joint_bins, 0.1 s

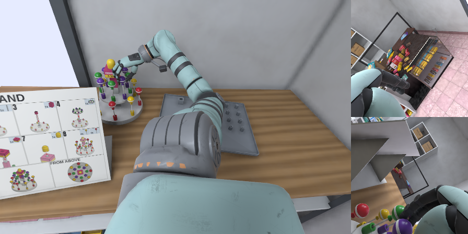R joints -23 57 60 83 139 -99 -42, 267 -645 191, 42 1 -91, 78 52 36, 20, tips 13 21 104, 20 54 105, 5 54 105. L joints 106 93 -55 112 135 -113 84, 415 292 456, 1 0 -100, -100 0 -1, 81, tips 13 10 103, 18 -89 104, 3 -90 105. Torso joints 281. Base. Head -85 44. Camera 43 -83 563, 1 -72 -69, -99 -9 9

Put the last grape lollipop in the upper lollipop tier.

129 127 128 127 129 128 126 16 128 128 128 128 128 128 128 128 128 128 128 128 128 128 128 128 255 128 128 128 128 128 128 128 128 128 128 128 128 128 128 128
